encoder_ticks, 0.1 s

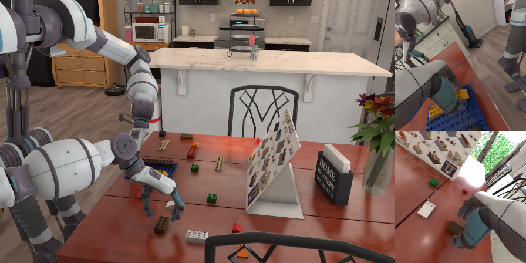R joints 41 47 -61 118 17 -69 60, 563 -136 827, 0 0 -100, 99 12 0, 58, tips 21 19 153, 34 97 155, 9 97 154. L joints 39 66 -73 129 58 -39 -24, 331 144 806, 3 0 -100, -14 99 -1, 16, tips 21 -32 153, 23 -81 155, 9 -56 78. Torso joints 551. Base. Camera 905 -961 1452, -25 90 -36, 96 27 1
2516,2584,1354,3393,2240,1258,2726,58,21,19,153,34,97,155,9,97,154,2491,2800,1215,3520,2711,1608,1772,16,21,-32,153,23,-81,155,9,-56,78,551,0,0,2048

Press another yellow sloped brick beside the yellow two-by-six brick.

2516,2584,1354,3393,2240,1258,2726,58,22,19,153,34,96,154,9,97,154,2494,2801,1217,3526,2711,1601,1777,17,21,-31,153,23,-82,155,9,-56,78,551,0,0,2048
